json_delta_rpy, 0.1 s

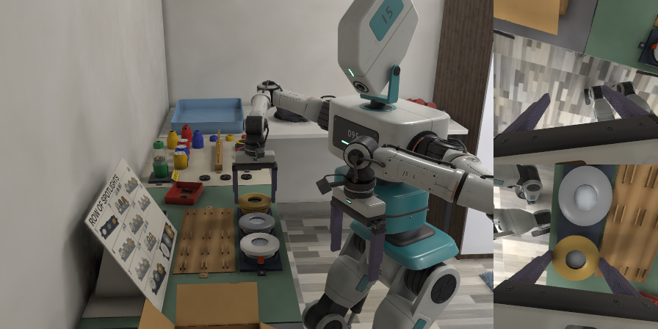R 311 -300 70, 0 0 -100, 92 -39 0, 113. L 348 289 169, 0 0 -100, 0 -100 0, 128. Base. Camera 980 1077 778, -39 -85 -36, -90 43 -1

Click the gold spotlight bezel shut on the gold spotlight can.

{"right": {"position": {"x": -0.2, "y": 0.2, "z": -3.4}, "grip": 0.81}}
